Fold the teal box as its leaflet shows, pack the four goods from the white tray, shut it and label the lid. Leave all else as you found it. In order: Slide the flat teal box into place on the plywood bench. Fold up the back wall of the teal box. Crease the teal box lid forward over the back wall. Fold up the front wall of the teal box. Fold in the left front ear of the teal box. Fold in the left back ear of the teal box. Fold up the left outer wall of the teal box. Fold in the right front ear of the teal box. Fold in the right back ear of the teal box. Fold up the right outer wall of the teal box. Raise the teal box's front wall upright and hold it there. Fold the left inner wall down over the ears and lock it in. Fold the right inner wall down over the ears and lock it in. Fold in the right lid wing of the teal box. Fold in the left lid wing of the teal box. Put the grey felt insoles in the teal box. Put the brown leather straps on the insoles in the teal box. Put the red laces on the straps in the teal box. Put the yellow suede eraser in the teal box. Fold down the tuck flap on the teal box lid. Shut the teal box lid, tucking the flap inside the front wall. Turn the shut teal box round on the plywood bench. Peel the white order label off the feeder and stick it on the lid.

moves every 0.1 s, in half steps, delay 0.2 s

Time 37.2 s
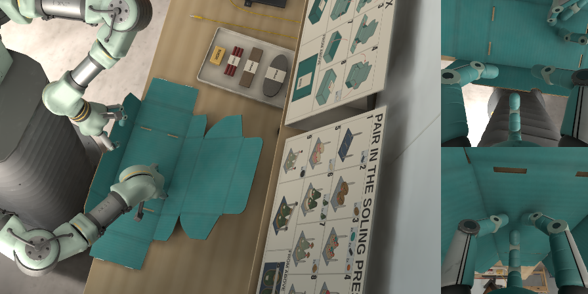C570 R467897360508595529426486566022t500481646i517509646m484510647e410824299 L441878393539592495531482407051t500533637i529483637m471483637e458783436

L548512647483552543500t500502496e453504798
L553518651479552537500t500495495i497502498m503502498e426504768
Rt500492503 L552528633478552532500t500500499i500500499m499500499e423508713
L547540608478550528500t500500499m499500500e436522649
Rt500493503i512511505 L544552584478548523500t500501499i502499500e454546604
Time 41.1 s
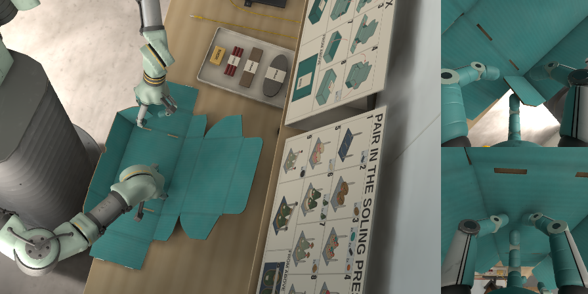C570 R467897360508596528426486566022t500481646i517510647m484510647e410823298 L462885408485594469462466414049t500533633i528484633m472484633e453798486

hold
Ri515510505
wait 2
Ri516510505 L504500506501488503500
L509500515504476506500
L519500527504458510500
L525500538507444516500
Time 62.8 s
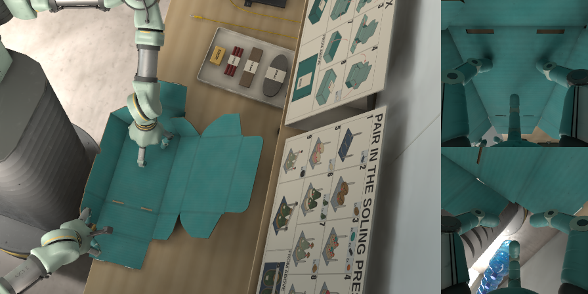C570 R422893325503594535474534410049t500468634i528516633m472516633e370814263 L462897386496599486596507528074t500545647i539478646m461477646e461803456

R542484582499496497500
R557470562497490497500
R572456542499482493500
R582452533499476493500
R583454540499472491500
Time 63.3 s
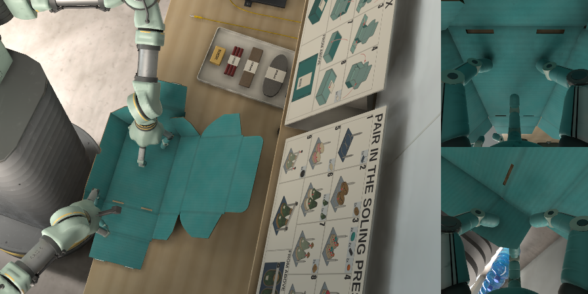C570 R429891339503594534476534409049t500468634i528516633m471517634e384813270 L462897386496599486596508528074t500545647i539477647m461477646e461803456

R579462556497470490500m502499499
R565474574497468490500m502498499
R548488589497468490500
R526502597497470490500m502497499
R509514596499472491500m503497499 Li498501501
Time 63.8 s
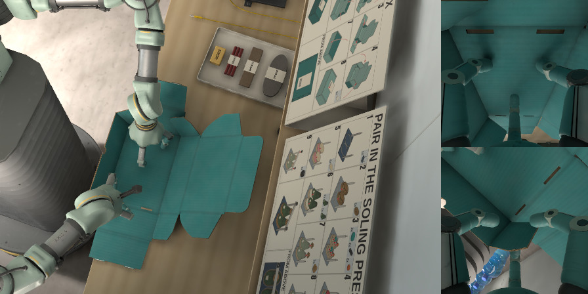C570 R443884348502594534496534406050t500468634i528516633m470518634e397809280 L462897386496599486596508528074t500545647i539477647m461477646e461803456

R493522586499478491500
R488522566500484494500m502498499
R492510529499494497500
R501496492500502500500m500499500
R509482452500512504500
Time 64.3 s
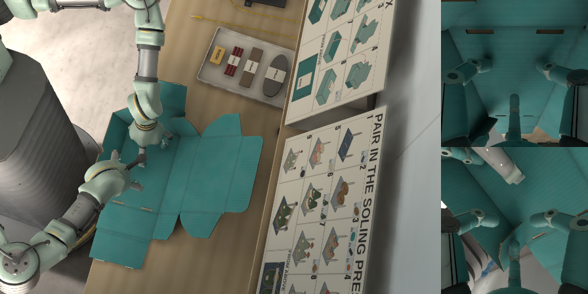C570 R444887364502594533512533406048t500467634i528516633m473516633e405812289 L462897386496599486596508528074t500545647i539477647m461477646e461803456

R509474424501520507500m499500501
R497478410503526508500
R484488407503528510500m498500501
R474496420501526507500m499501500
R473500439500520506500m499501500
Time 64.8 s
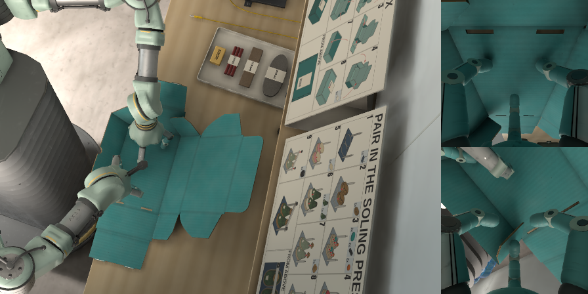C570 R445884354502594534503534406048t500467634i528516633m473515633e399810282 L462897386496599486596508528074t500545647i539477646m461477646e461803456

R479502461500514504500
Lt500504500
hold
hold
Lt500504501
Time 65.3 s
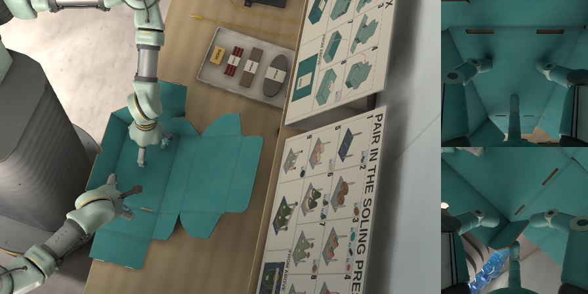C570 R441884344502594534491534407049t500467634i528516633m472516633e392810276 L462897386496599486596508528074t500545646i539478646m461477646e461803456

hold
R500498500500502500500
R500498494499510502500
R503500482500522506500
R506502468502540512500
R508502454503556519500e480504485
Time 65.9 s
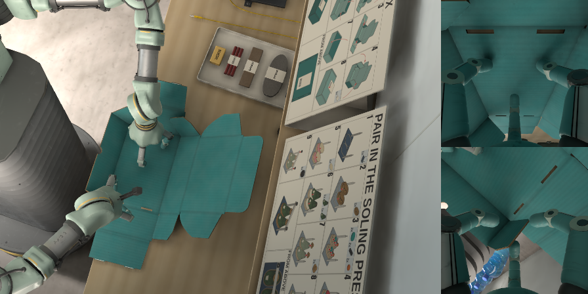C570 R441884343503594534488534407049t500467634i528516633m472516633e392810275 L462897386496599486596508528074t500545646i539478646m461477646e461803456

R510504444504570521500e471506480
R509504435505580526500e470506479
R511504431505586526500e468506478 Lt500503501
R511504429504588527500
R511504429504588527500
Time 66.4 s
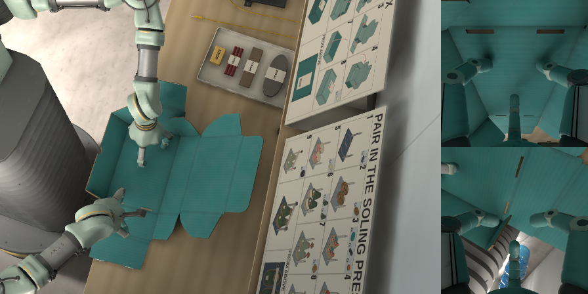C570 R443885334505594535450532420049t500467634i528516633m472516633e386811271 L462897386496599486596508528074t500545646i539478646m461477646e461803456

R513504430504588527500
R519508437506588528500
R529510445506588528500
R545518462506588528500
R562524475506588528500
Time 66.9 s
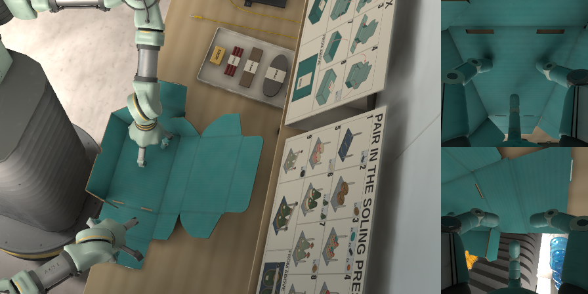C570 R446886321508594534410521463049t500467634i528516633m472516633e382812269 L462897386496599486596507528074t500545647i539478646m461477646e461803456

R574528487506588528500
R580530494506588528500
R581530496506588528500
R582530501506586528500
R579526523505576526500
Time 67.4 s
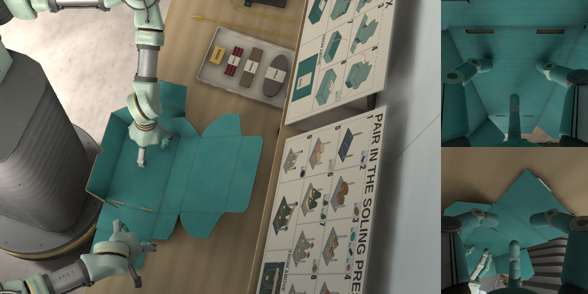C570 R458891316509594533402503519049t500467634i528516633m472516633e390817275 L462897386496599486596507528074t500545647i539477646m461477646e461803456

R571520553504564521500
R549502576503544514500
R521482586501530507500
R487458579500522504500
R463440569500522504500
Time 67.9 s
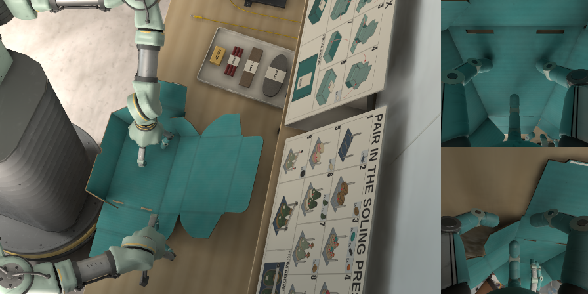C570 R471895323509594532420488559049t500467634i528516633m472516633e401820286 L462897386496599486596507528074t500545647i539477646m461477646e461803456

R456436571502526505500 Li498501502
R460440579504528506500
R479454595506528507500
R498470601506528507500
R521492603506528507500t500502499
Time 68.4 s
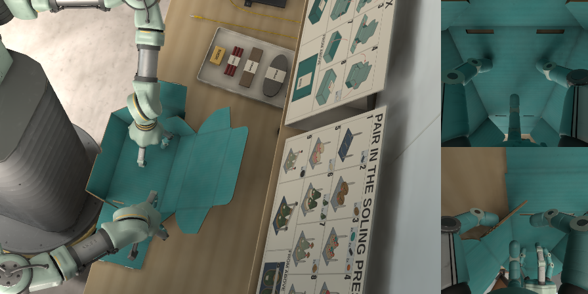C570 R465886337511594531431485571049t500467634i528516633m472516633e400814284 L462896386496599486596507528074t500545647i539478647m461477646e461803456

R536508597504526506500
R543520580504522506500e552520569
R541524560503516503500e541514558
R520512525501508503500e520508530 Lt500503500
R495496496500498500500e497498497
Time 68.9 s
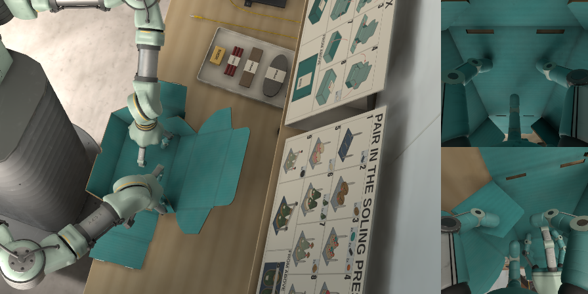C570 R470885355513594532445480581048t500468633i528516633m472516633e409816294 L462896386496599486596508528074t500545647i539477647m461477646e461803456

R470480462499490497500e476484464
R456474437498482495500e457476442 Li498501501
R458482418496478494500t500499500e453482440
R466492413496476494500
R478502420495478496500
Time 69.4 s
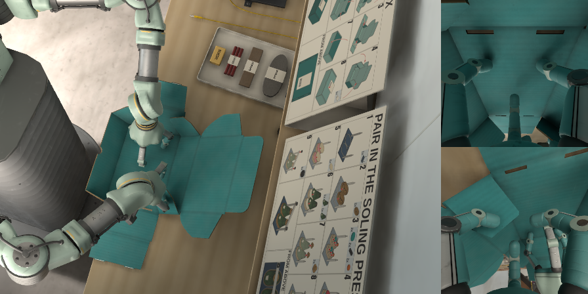C570 R468884351513594532442481579048t500469633i528516633m472516633e405814289 L462897387496599486596508528074t500545646i539477647m461477646e461803456

R488506435497482497500
R493506458t500500501
hold
Lt500502501
R501500498500498500500 Li499501501
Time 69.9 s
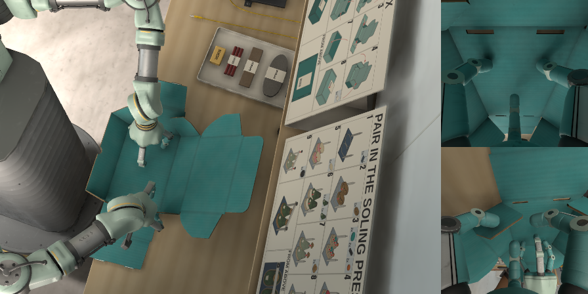C570 R464884338511594532433484572049t500468633i528516633m472516633e399813283 L462897387496599486596508528074t500545646i539477646m461477646e461803456

hold
hold
hold
R489494491500510506500
R476488479501520513500 Li499502502
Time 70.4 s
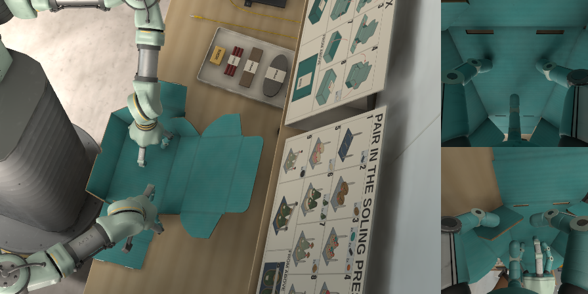C570 R464884338511594532432484571049t500468634i528516633m472516633e399813283 L462897387496599486596507528074t500545646i539477646m461477646e461803456

R459482462502536522500
R446476448505550530500
R429474435507562537500
R418472430509572542500
R408482435512578539500
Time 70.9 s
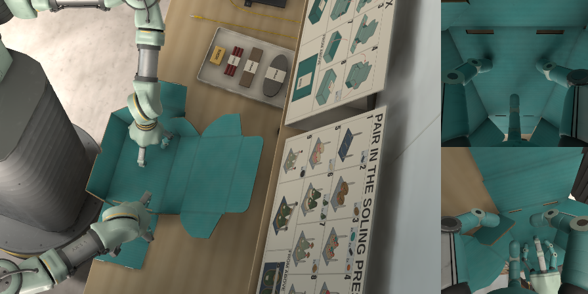C570 R457882331506595532452475584049t500468634i528516633m472516633e394811278 L462897387496599486596508528074t500545647i539477647m461477646e461803456

R401496445517582533500
R397520462520584521500
R392538478524584510500
R396548490523580503500
R406546499522574498500
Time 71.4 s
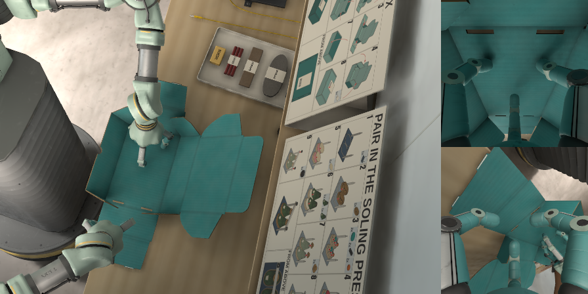C570 R439882320506592539506461592049t500468634i528516633m472516633e375814265 L462897386496599486596508528074t500545647i539477647m461477646e461803456

R424538502518560499500
R442528505513546499500 Lt500502501
R464516505509528499500
hold
hold
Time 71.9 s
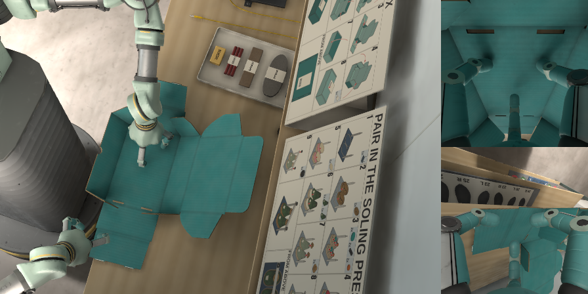C570 R425889320523587544539451578049t500468634i528516633m472516633e354821259 L462896386496599486596508528074t500545647i539478647m461477646e461803456

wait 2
Li499502501
R501502503
R501516503
R503536503500502500500e511514504 Lt500502500
R505554504e515522506
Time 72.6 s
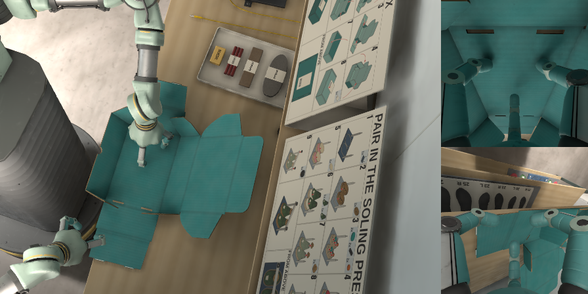C570 R424890320524586544541450576049t500468634i528516633m472516633e353821258 L462896386496599486596507528074t500545647i539478647m461477646e461803456

R507564505
R519552507
R529534508
R534510507
R530492506 Li499501501
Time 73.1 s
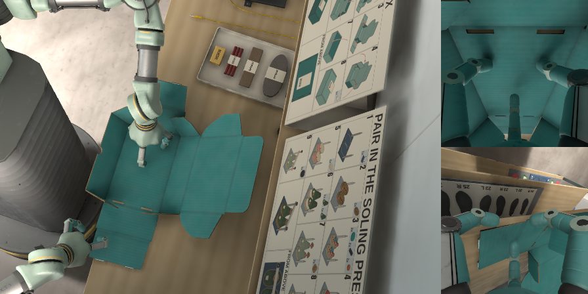C570 R426900321524586544542450576049t500468634i528516633m472516633e356826260 L462897386496599486596508528074t500545646i539478646m461477646e461803456

R520480504
R512470503
R513462505495498502500
R520454510490496504500 Lt500501501
R536448519484490508500t500500499
